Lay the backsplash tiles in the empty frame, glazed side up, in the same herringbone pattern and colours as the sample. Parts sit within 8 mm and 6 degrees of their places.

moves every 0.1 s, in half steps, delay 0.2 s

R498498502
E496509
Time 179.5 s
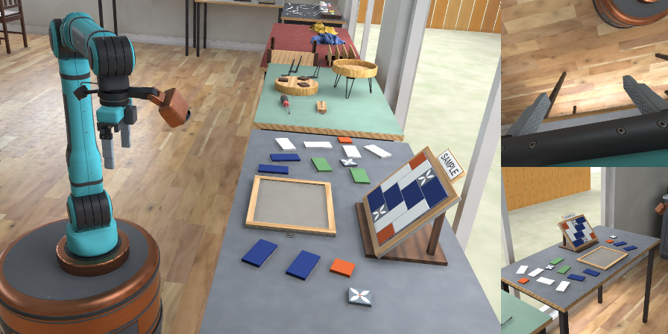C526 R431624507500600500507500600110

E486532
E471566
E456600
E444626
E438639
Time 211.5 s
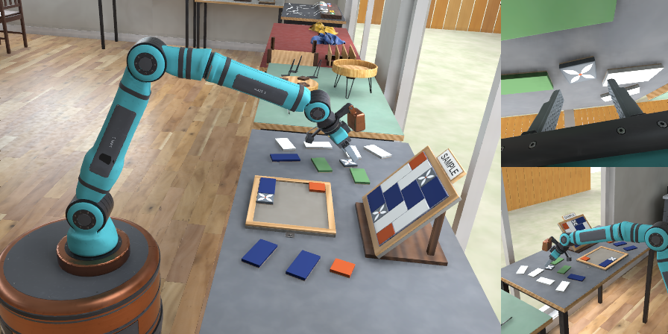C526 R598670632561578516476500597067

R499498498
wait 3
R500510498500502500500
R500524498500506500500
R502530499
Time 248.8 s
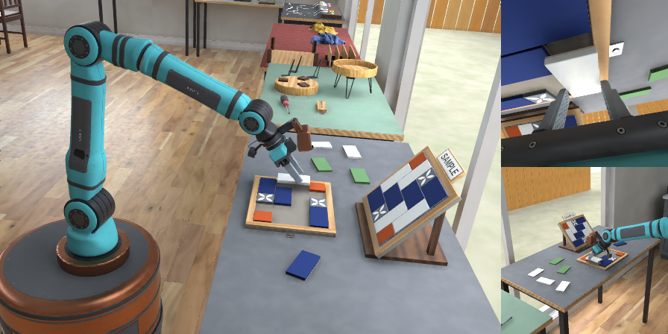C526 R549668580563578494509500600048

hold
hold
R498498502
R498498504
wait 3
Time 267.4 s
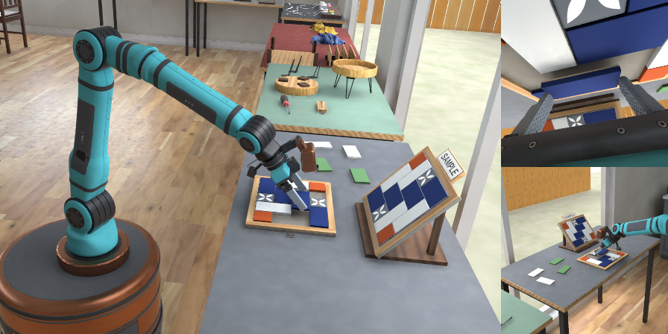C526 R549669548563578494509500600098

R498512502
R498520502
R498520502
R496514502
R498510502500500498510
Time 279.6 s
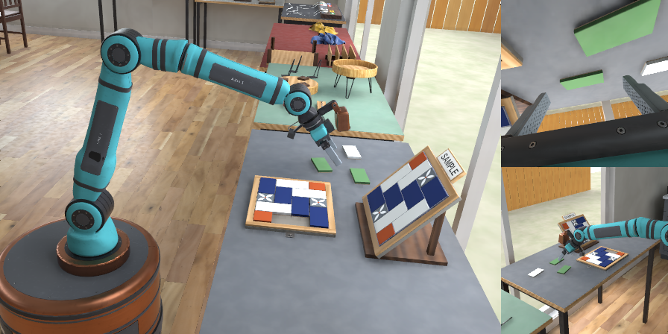C526 R583662613562578498503500600109

R562508619
R563510618502494500500
R560514616
R555518604500496498500
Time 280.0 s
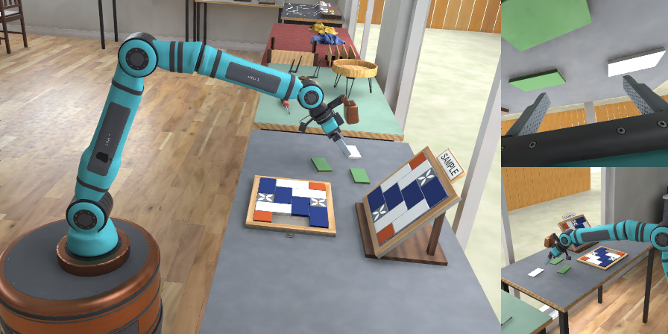C526 R594663633563578500500500600109

R549520591500496498500
R535520569
R523518545
R509512522
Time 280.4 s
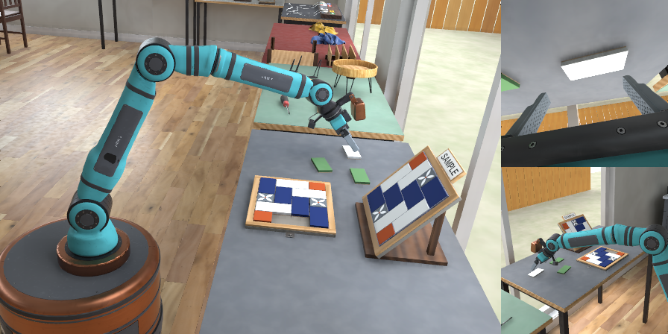C526 R604667652563578501497501600109

hold
R500498500
hold
hold
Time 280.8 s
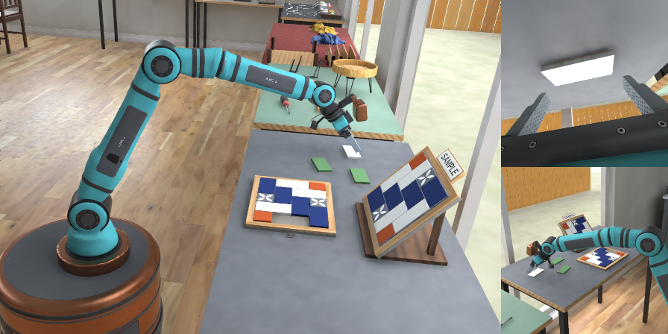C526 R606670656563578502497500600109

R498496498
hold
R498494496
R496494494
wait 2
R498498498
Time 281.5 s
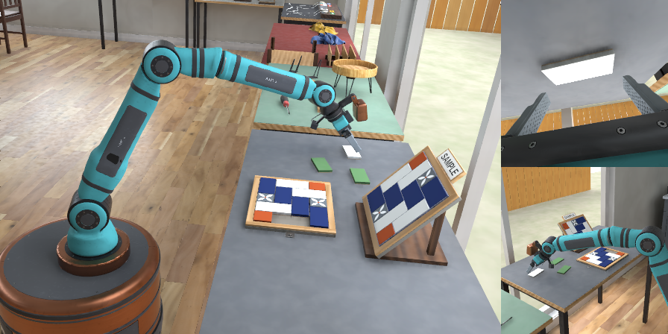C526 R606669656563578502497500600109

hold
hold
R498510498
R498524498
R498530498
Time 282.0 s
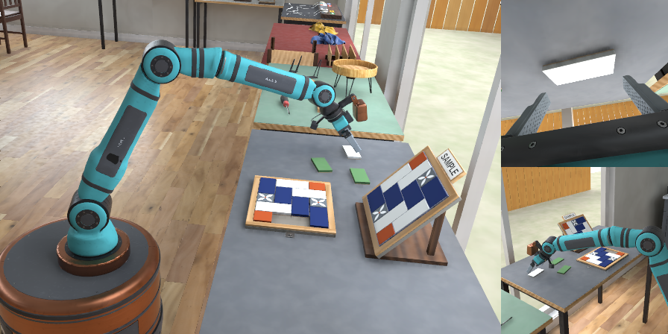C526 R606669655563578502497500600109

R498526498
hold
R498504498
hold
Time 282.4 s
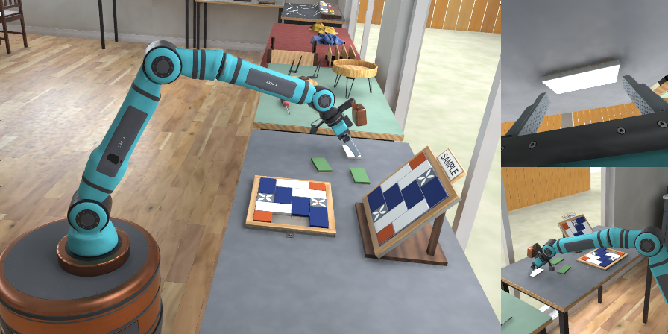C526 R606675655563578502497500600109

R498498498500500500480
hold
hold
hold
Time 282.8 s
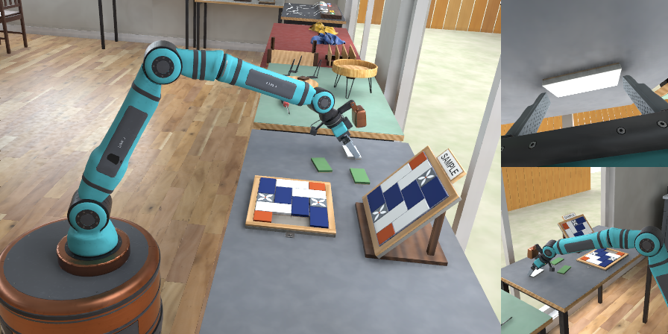C526 R606675655563578502497500600101

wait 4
R498498500
hold
hold
R498484500
R496470496
R485454474500510500500
R472448447500520500500
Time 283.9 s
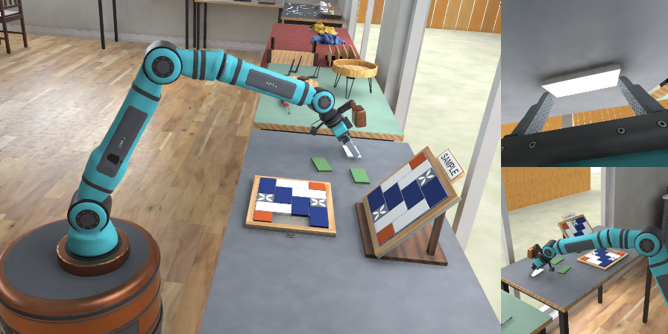C526 R606674655563578502497500600098

R458450417500532498500
R448460399500540500500
R443468389500544500500
R439478385500546500500
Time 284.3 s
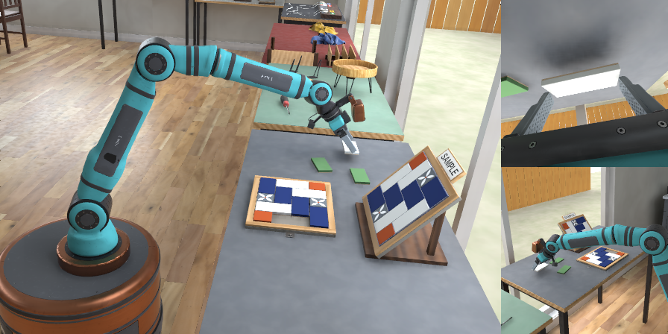C526 R601667646563578494509500600098

R438482384500546500500
R438486384498546501500
R440486385498546501500
R439490385498546501500
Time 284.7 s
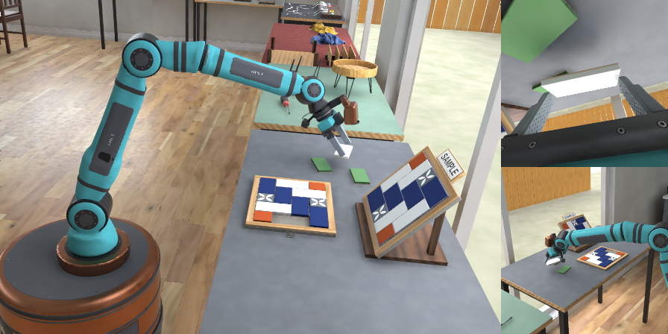C526 R591663626559578478536499593098

R439490383500546500500
R438492383500546500500
R438496385498546501500
R436496385498546501500
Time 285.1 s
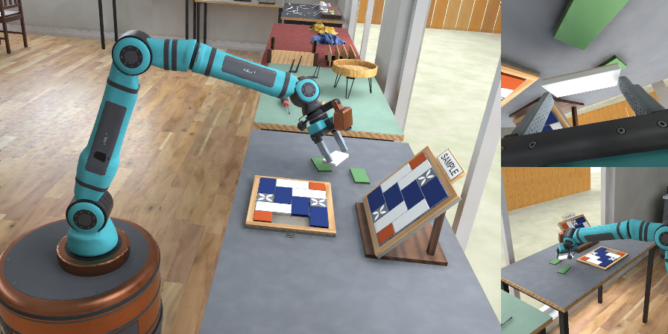C526 R581661606551578463559499580098

R437498384499546501500
R436498381499546501500
R437500382499548502500
R435502384499548502500
